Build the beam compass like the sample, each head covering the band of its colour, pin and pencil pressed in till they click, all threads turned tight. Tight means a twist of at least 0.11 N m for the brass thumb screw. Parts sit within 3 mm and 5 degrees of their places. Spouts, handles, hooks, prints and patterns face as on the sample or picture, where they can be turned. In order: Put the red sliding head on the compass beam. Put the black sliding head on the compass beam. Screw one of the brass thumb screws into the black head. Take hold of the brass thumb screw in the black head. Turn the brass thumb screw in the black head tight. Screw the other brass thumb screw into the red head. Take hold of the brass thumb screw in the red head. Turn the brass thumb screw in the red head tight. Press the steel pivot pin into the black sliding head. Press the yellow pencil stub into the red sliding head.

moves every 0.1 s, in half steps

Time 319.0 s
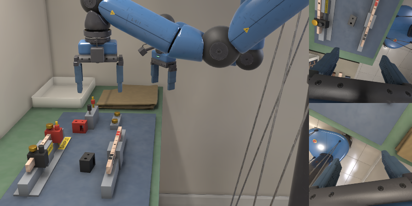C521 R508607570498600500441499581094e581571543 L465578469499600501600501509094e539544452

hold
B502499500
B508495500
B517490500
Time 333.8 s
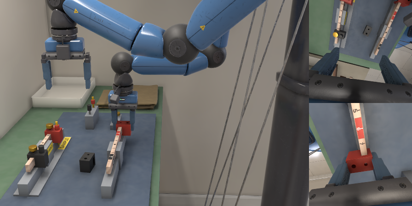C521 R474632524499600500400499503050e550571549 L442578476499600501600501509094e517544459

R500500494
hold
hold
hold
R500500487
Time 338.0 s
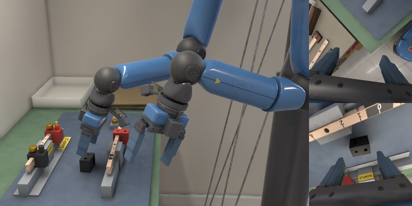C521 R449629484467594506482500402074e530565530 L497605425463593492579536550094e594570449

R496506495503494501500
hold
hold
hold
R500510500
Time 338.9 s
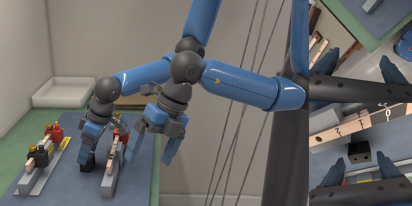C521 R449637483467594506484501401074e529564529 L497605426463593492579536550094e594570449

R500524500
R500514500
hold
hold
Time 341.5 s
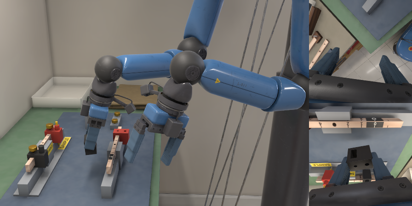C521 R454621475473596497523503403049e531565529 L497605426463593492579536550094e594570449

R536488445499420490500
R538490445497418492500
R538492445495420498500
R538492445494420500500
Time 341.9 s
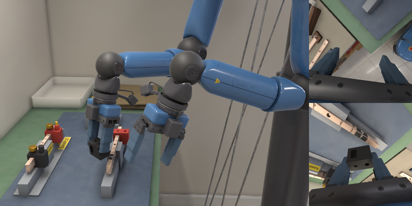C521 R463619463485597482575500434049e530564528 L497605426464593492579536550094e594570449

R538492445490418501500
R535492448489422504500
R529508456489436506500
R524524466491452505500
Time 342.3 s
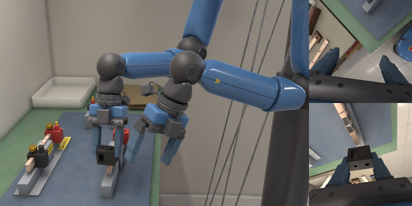C521 R470618452496595470599499484049e530564526 L497605426463593492579536550094e594570449

R514540480493472504500
R504548494496488501500
R501542502
R498530501
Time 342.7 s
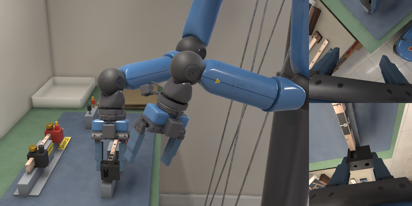C521 R472628450499594466600500498049e529563525 L497605426463593492579536550094e594570449

R500516500
hold
hold
hold
hold
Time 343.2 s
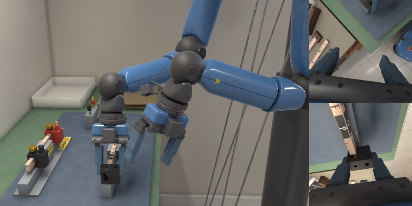C521 R472630450499594466600500498049e529563525 L497605426463593492579536550094e594570449

R501500502
R501504504
R501504508
R501502508501500502500
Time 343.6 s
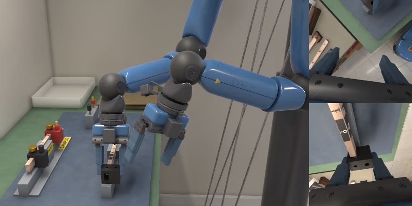C521 R472630451499594466600500498049e530563525 L497605425464593492579536550094e594570449

R501500510
R501500510
R499500511
R501500508
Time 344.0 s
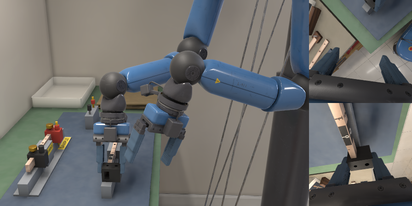C521 R472630453498594466600501498049e531564527 L497605426463593492579536550094e594570449

R500500506
hold
R501500502
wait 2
R502500512
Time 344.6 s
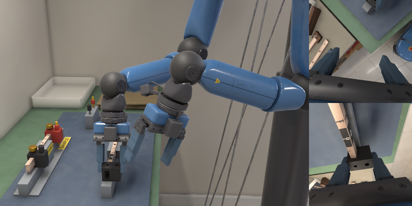C521 R472630453498594466600501498049e531564527 L497605426463593492579536550094e594570449

R502500525
R501500535
R502500542
R501500546
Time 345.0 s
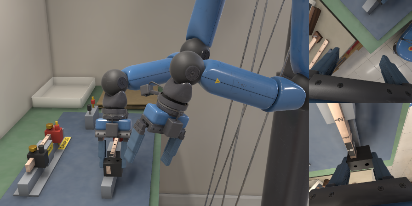C521 R473630460498594466600501498049e534566532 L497605426463593492579536550094e594570449

R502500544
R501500535
R500500525500500500513
R500500513
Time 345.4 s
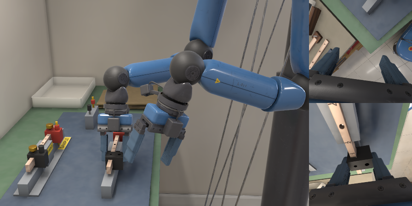C521 R473630468498594466600501498049e537568536 L497605426463593492579536550094e594570449

hold
hold
R500500500
hold
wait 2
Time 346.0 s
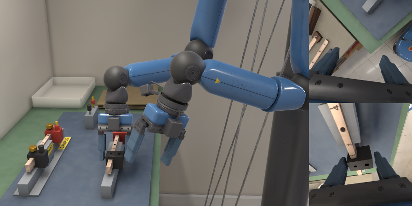C521 R473630469499594466600501498062e537568537 L497605426463593492579536550094e594570449

R500484500 L504500486500494500500
R499466504500500500475 L511500469500488500500
R497454522502498499500 L517500452500482500500
R496452544506496500500 L520498440500480500500
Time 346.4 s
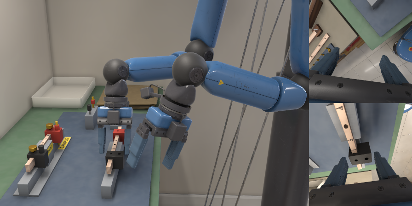C521 R472624471499594467600501498054e538568538 L499606419464593489575536556094e594570450

R493466574509492501500 L517498450500482500500
R489484599511490502500 L511500469498488501500
R489492609513490502500 L504500486
R489494609513490502500
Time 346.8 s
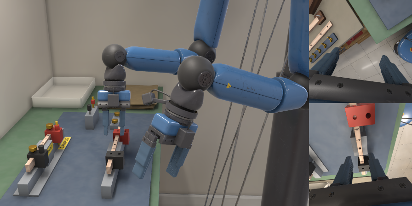C521 R470619490499597474600502505037e541569543 L502606412465593485569536563094e594570451

R489496611513488502500
R489500609513488502500
R489502609513488502500
R489506609513488502500
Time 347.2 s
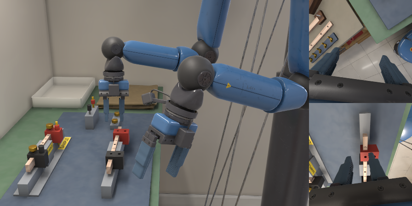C521 R467618514499599483599503514037e544570547 L502605412465593485569536562094e594570451

R489516609515490501500
R489524609515490499500
R489536603513490500500
R489544599513490502500
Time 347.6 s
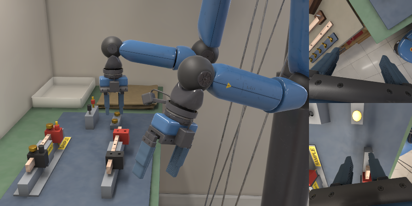C521 R464623538500600492598502521037e544570549 L502605412465593485569536562094e594570451

R490546590511490501500
R491544579511492501500
R494532557509494501500
R496520533504496501500
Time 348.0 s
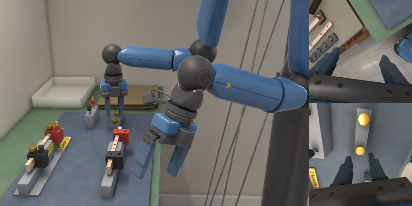C521 R463632554500600499596500528037e542570551 L502605412465593485569536562094e594570451

R497508516
hold
R500500500
R500500500
R500502500
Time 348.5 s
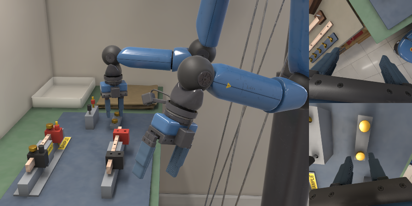C521 R462633556500600500596500528037e542570551 L502605412465593485569536562094e594570451

R500512500
R500526500
R500530500
R500526500
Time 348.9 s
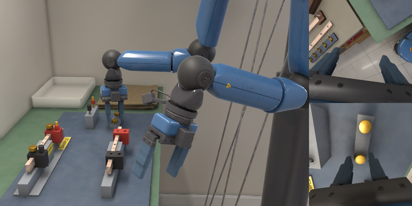C521 R462638556500600500596500528037e541570551 L502605412465593485569536562094e594570451

R500516500
hold
hold
R500498500502500499462
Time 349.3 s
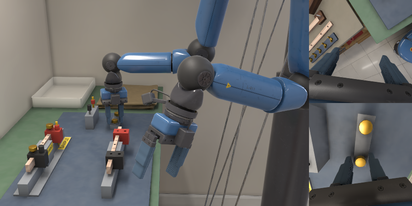C521 R462640556500600500596500528037e541570551 L502605412465593485569536562094e594570451

hold
hold
hold
hold
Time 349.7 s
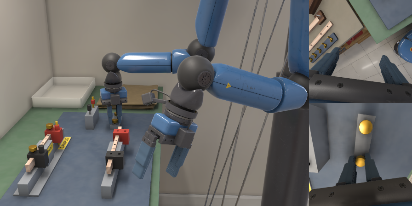C521 R462640556500600501596499528022e541570551 L502605412465593485569536562094e594570451

hold
hold
hold
R502484499
R502464493500496500500
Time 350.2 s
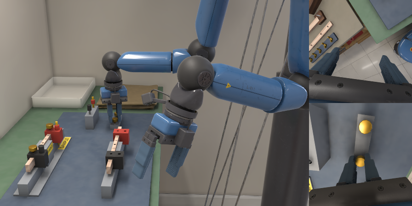C521 R462638556500600501596500528022e541570551 L502605412465593485569536562094e594570451

R502448470500482500500
R505440441498464501500
R506438420500452500500
R507444409499446498500
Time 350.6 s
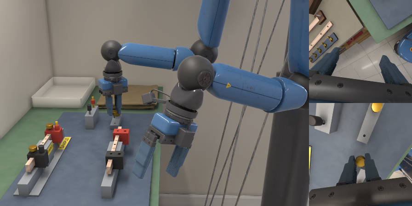C521 R464625543500600501584500555022e543570550 L502605412465593485569536562094e594570451

R507452403499442498500
R508462398497438499500
R506474394497436499500
R508486392500434500500
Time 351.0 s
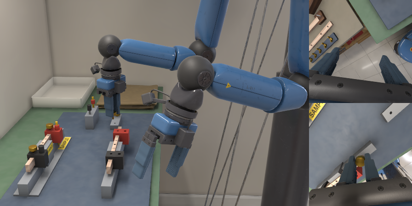C521 R465618520500600501550499587022e541570546 L502605412465593485569536562094e594570451

R509494391500434500500
R507498390497434499500
R507500390497434499500
R507500390498434501500
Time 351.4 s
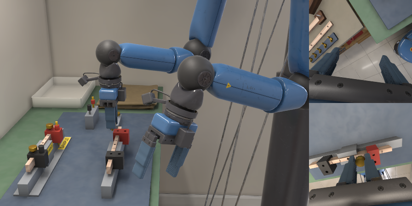C521 R468617496500600501501499600022e536568539 L502605412465593485569536562094e594570451

R507502390498434501500
R508502394500436500500
R508500406500444500500
R506502424497454499500
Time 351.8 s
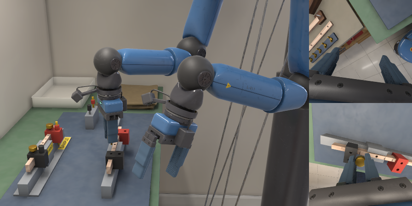C521 R470618474500600501457499590022e530564528 L502606412465593485569536562094e594570451

R503510453497470499500
R501516478498486501500
R500512494
R500504500500500500500
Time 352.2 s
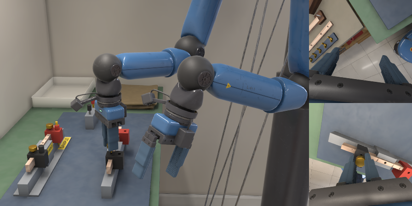C521 R470620469500600500448500585022e528563525 L502605412465593485569536562094e594570451

R500500500500500500500
hold
hold
R501502502
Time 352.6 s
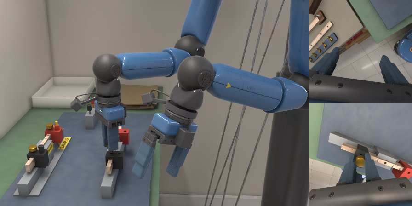C521 R470621469500600500448500585022e528563524 L502606412465593485569536562094e594570451

R501506502
R501508502
R501508502
R501508502
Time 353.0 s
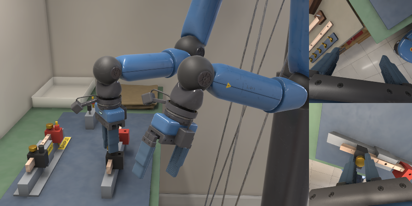C521 R470622470500600500448500585022e528563525 L502605412465593485569536562094e594570451

R500508500
hold
hold
R500504500500546500500
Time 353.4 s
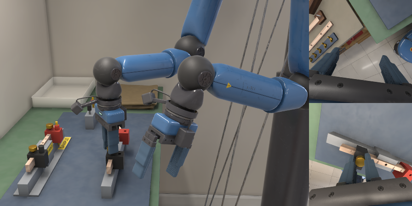C521 R470623470500600500452500588022e528563525 L502605412465593485569536562094e594570451

R500504500499594498500
R500504500500610500500
R500504500500610500500
R500504500500612500500
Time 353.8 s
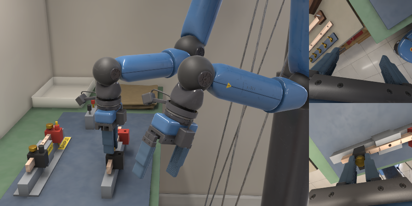C521 R470623470500600500531500595022e528563524 L502605412465593485569536562094e594570451

R500504500500612500500
R500504500500612500500
R500504500500612500500
R500504500500612500500
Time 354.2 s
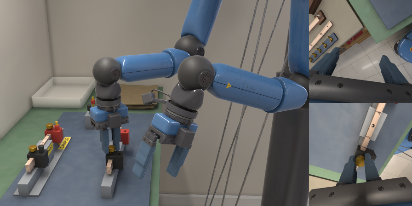C521 R470623470500600500591500540022e528563525 L502605412465593485569536562094e594570451

R500504500500612500500
R500504500500612500500
R500504500500612500500
R500504500500612500500
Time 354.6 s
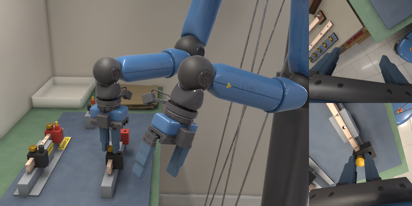C521 R470623470500600500591500459022e528563525 L502605412465593485569536562094e594570451

R500504500500612500500
R500504500500612500500
R500504500500612500500
R500504500500614500500
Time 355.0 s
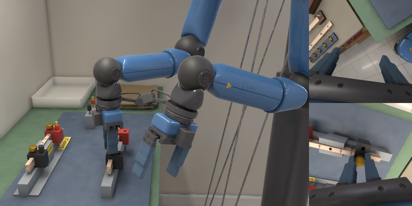C521 R470623470500600500530500405022e528563525 L502605412465593485569536562094e594570451

R500504500500612500500
R500504500500612500500
R500504500500612500500
R500504500500612500500
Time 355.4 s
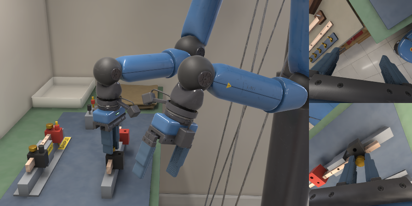C521 R470623470500600500449500414022e528563525 L502605412465593485569536562094e594570451

R500504500500612500500
R500504500500612500500
R500504500500612500500
R500504500499612498500
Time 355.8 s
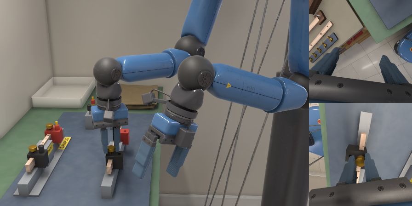C521 R470623470500600500402500481022e528563525 L502605412465593485569536562094e594570451

R500504500499612498500
R500504500500612500500
R500504500500606500510
R501504502500566500508
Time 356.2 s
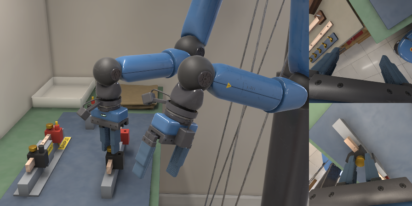C521 R470623470500600500416500555022e528563525 L502605412465593485569536562094e594570451

R500504500500524500500
hold
R500500500
hold
hold
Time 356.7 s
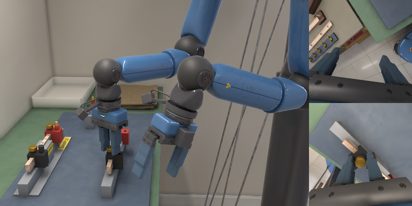C521 R470624470500600500419500558030e528563525 L502605412465593485569536562094e594570451

hold
hold
R500500500500450500500
R500500500500400500500
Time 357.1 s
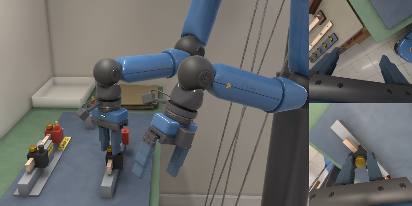C521 R470624470500600500411500546030e528563525 L502605412465593485569536562094e594570451

R500500500500384500500
R500500500500382500500
R500500500500382500500
R501498502500382500500
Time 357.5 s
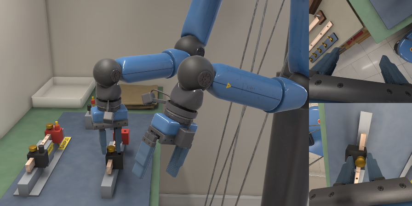C521 R470624470500600500408500460030e528563525 L502605412465593485569536562094e594570451

R501498502500382500500
R502500499500382500500
R502500499500382500500
R500500500500382500500
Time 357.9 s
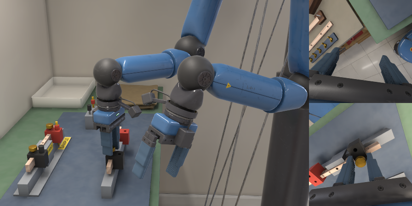C521 R470624470500600500474500403030e528563525 L502605412465593485569536562094e594570451

R500500500500382500500
R500500500500382500500
R500500500500382500500
R500500500500382500500
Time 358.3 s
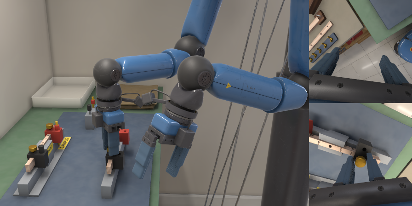C521 R470624470500600500559500419030e528563525 L502605412465593485569536562094e594570451

R500498500500382500500
R501498502500382500500
R501500502500380500500
R500500500500382500500
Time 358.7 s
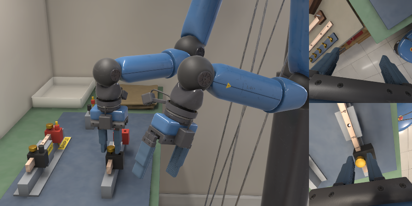C521 R470624470501600500600499496030e528563525 L502605412465593485569536562094e594570451

R500500500501382502500
R500500500501382502500
R502500499500382500500
R502498499500390500470
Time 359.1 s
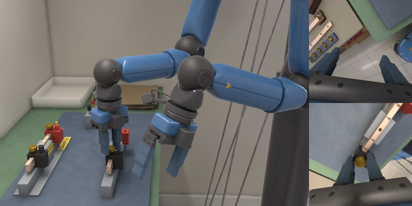C521 R470624470500600500566500575030e528563525 L502605412465593485569536562094e594570451

R500498500500432500500
R500500500500476500500
hold
hold
